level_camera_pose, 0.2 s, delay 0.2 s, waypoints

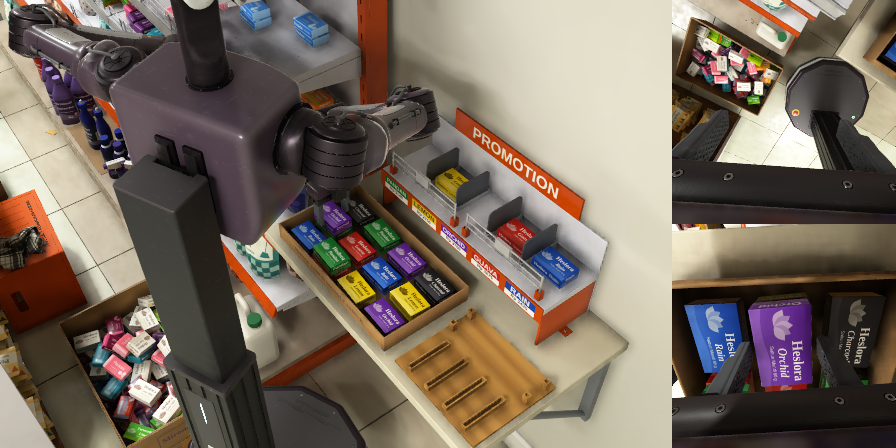R -76 1356 1354, 0 100 0, 80 0 60, 65. L -387 1182 1376, 0 100 0, 86 0 -52, 110. Base. Camera 2240, -4 72 70, 100 5 0
R481839588500600500580500560065 L403795594500600500586500448110 B500500500

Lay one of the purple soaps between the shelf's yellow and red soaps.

R481841588500600500580500560052
